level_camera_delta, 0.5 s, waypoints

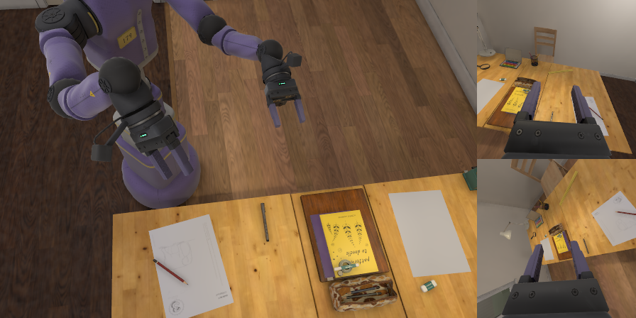R -75 550 242, 47 64 -60, -75 66 11, 44. L 162 650 422, 24 18 -95, -97 0 -25, 50. Camera 1140, 6 90 44, 100 -7 0

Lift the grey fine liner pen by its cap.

R501629500 L500628500
